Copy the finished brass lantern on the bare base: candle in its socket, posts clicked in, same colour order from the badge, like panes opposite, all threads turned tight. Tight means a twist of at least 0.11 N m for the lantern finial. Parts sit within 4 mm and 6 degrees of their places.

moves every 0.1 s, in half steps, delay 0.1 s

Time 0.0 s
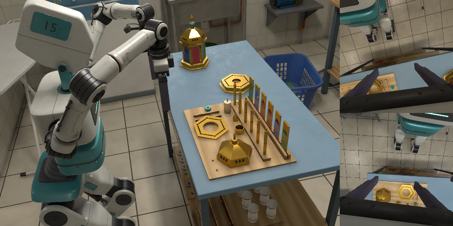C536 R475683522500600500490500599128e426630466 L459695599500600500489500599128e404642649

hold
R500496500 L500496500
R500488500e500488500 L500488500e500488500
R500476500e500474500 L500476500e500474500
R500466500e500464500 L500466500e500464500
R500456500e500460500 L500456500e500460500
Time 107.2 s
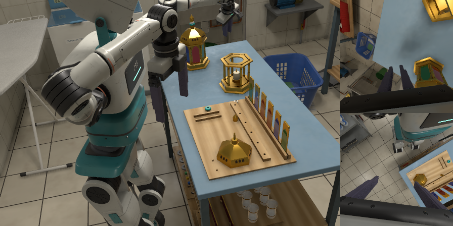C536 R485651462500600500549500587128e432601411 L553704704504589545430535437024e479642654

L514488394486516504500
L514496394486516502500
L514500394486516502500e504490498
L515502392486516504500e512486492
L515502392486516504500
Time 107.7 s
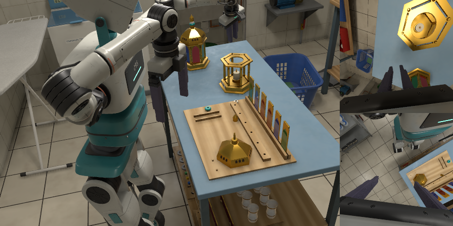C536 R485651462500600500549500587128e432601411 L557702675508594534420526446024e476640655

L514502394486516504500
L514502394486516504500
L514502394486516504500
L513500392486516504500
L512502394486516506500e533484473
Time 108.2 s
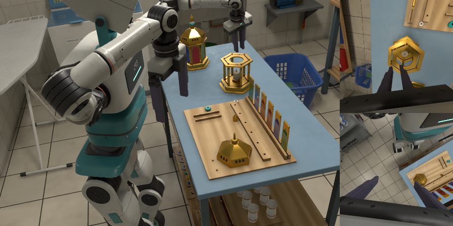C536 R485651462500600500549500587128e432601411 L561702645508597521412517457024e482638651

L512502394488516506500
L514500394488516504500
L512502394486516506500
L512502394488516506500
L512504396488516506500
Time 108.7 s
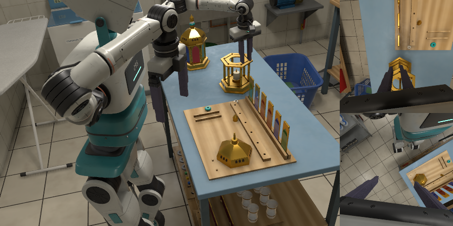C536 R485651462500600500549500587128e432601411 L563702618505599510406508468024e492635643

L512506404488516506500e537494457
L510508418490514504500e531494461
L505514446494508502500
L503516474496504502500
L502510492
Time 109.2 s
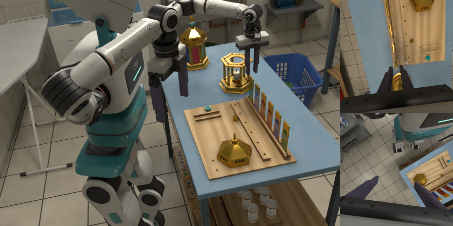C536 R485651462500600500549500587128e432601411 L566705594500600501402501481024e501634632

hold
hold
hold
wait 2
L500514502
L500530502500502500500
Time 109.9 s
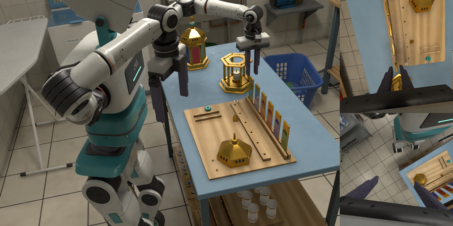C536 R485651462500600500549500587128e432601411 L566706593500600500402500481024e501635632

L500534502
L500528500
L498516500
hold
L500500500
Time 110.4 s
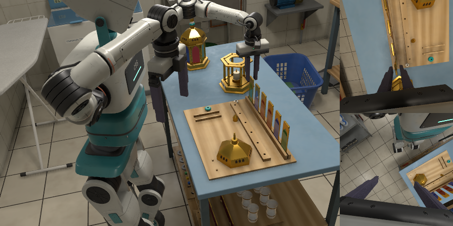C536 R485651462500600500549500587128e432601411 L566713594500600500402500482024e502638632

L500500500500500500476
hold
hold
hold
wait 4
L500488500
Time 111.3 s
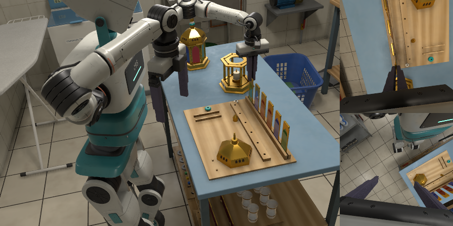C536 R485651462500600500549500587128e432601411 L566713594500600500402500482006e502638632

L500472500
L502448498
L500426500500498500500
L500414502500486500500
L498412508500472500500
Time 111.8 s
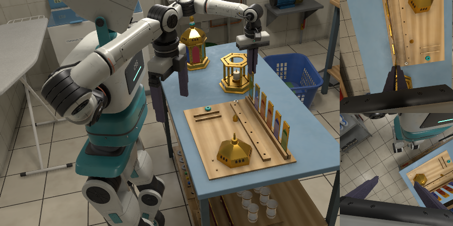C536 R485651462500600500549500587128e432601411 L566702594500600500402500481006e501634632

L498414516500466500500
L497418528500466500500e488464498
L495426544500466502500
L493436558500464502500
L492454570502464500500
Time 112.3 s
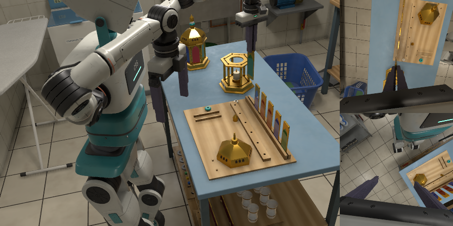C536 R485651462500600500549500587128e432601411 L565679600500600500412500453006e498625632

L492468580502466500500
L490480584500466500500
L490492588500464500500
L490500588502464500500
L492502588502466500500
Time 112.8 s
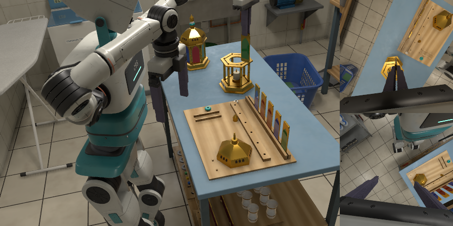C536 R485651462500600500549500587128e432601411 L563671622500600499433500425006e492624638

L492504588502466500500
L490506586500466500500
L492508578500468500500
L494510568502472500500e492500506
L495514544502482500500
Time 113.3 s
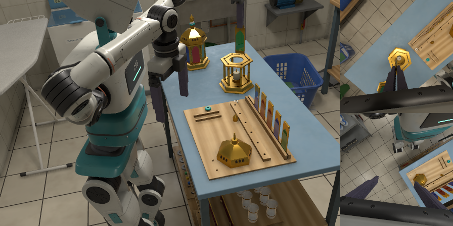C536 R485651462500600500549500587128e432601411 L560672646500600499461499408006e489627643

L498516520502490500500
L500512506
hold
hold
hold
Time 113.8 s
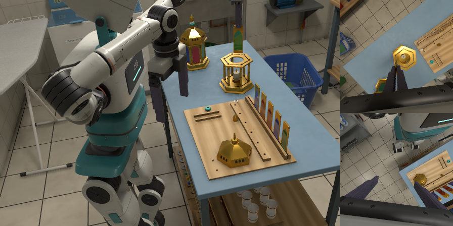C536 R485651462500600500549500587128e432601411 L560675652500600501470501405006e488627644

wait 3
L500506500
L500514502
L500518502
L500516500
L500510498
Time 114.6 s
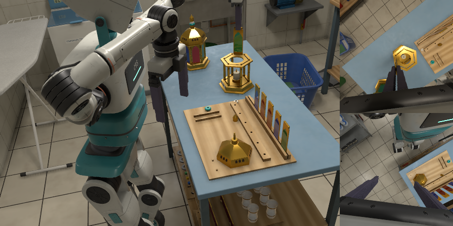C536 R485651462500600500549500587128e432601411 L560678653500600501470500405006e488628644

hold
hold
hold
L500512500
L502526500
L500548500
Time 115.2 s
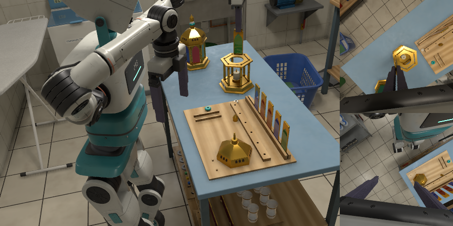C536 R485651462500600500549500587128e432601411 L560681653500600501470501405006e487629645

L500566500
L500576502
L502578500
L502572500
L500560500
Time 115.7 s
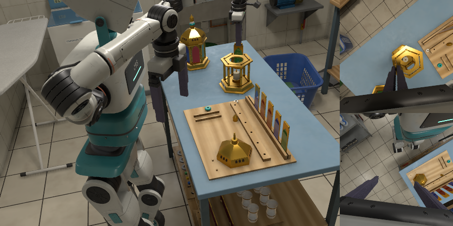C536 R485651462500600500549500587128e432601411 L560700653499600501470500405006e486636648

L500544500
L500530500
L500520500
L500516500
hold
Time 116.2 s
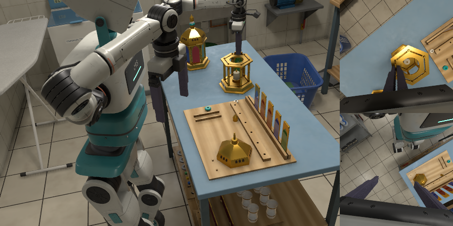C536 R485651462500600500549500587128e432601411 L560710653500600501470500405006e485640649

hold
L500500500500500500518
hold
hold
hold
hold
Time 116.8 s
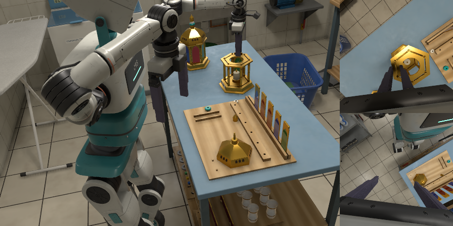C536 R485651462500600500549500587128e432601411 L560711653500600501470500405024e485641650

hold
L500488500
L500476496500502500500
L503470474500512500500
L507472446500522500500e506482492
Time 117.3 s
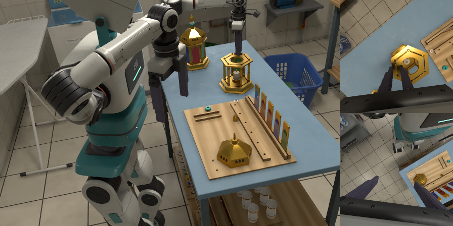C536 R485651462500600500549500587128e432601411 L560708652500600500470500405024e485640650

L510478424500530500500e510480488
L510484414500534500500
L512488410498536500500
L512490410498536500500
L510490410500536500500
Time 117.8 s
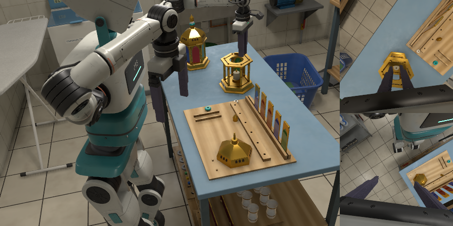C536 R485651462500600500549500587128e432601411 L563702632501600500444501417024e489636646

L510490408500536500500
L512492408498536500500
L512492410498536500500e531484461
L512494410500536500500
L512496408500536500500
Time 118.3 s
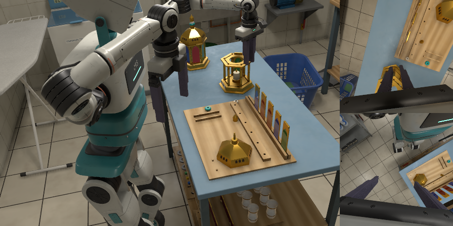C536 R485651462500600500549500587128e432601411 L566700606500600500419500442024e497633637

L510500408498536500500
L512504412498534500500
L510514420500532500500
L508524432500528500500
L505526460500520500500
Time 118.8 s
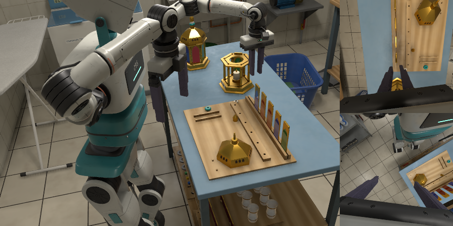C536 R485651462500600500549500587128e432601411 L568701582500600500404500472024e506632623

L502524486498510500500
L502514498
hold
hold
hold
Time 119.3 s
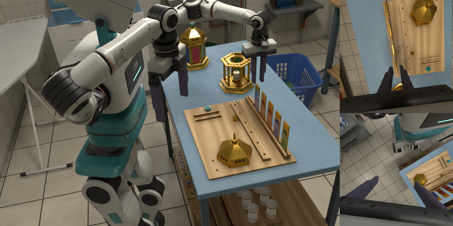C536 R485651462500600500549500587128e432601411 L569706576500600500402500481024e508634620

hold
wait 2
L500506500
L500516502
L500526502502502500500
L500532502
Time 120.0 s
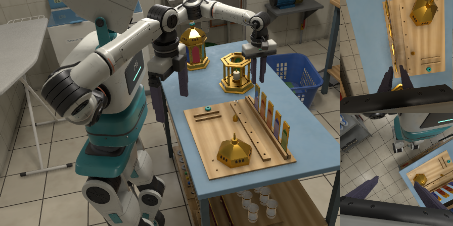C536 R485651462500600500549500587128e432601411 L569706576500600499402500481024e508635620

L500528500
L500518500
hold
hold
L500500500500500500476
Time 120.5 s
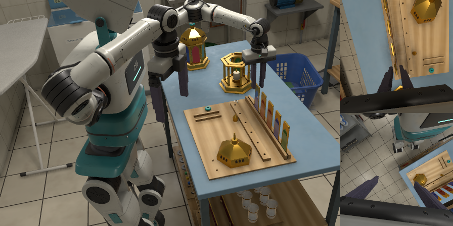C536 R485651462500600500549500587128e432601411 L569713576500600500402500482024e509637620

hold
hold
hold
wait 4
L500488500
L500470500
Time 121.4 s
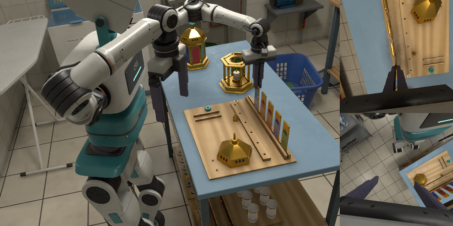C536 R485651462500600500549500587128e432601411 L569713576500600500402500482006e509637620

L500442500e494470498
L498422504500502500500e490462500
L497428526500516500500e486470512
L495442550500530500500
L496452564500536500500
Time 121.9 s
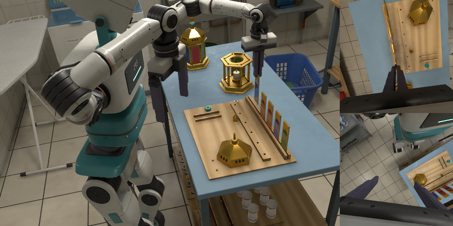C536 R485651462500600500549500587128e432601411 L569698579500600500401500487006e507630621

L494456568500536500500
L494458568500536500500
L494458568502538500500
L494458570502538500500
L494460570500536502500
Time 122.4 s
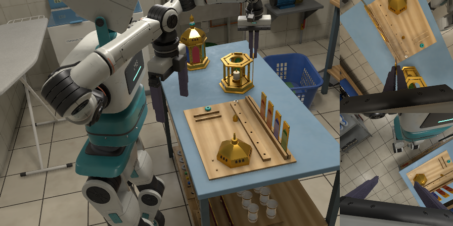C536 R485651462500600500549500587128e432601411 L567685598501600500403501523006e500628631

L494462570500536502500
L496464570502538500500
L496464572502538498500
L494468572502536500500
L494482570502534500500
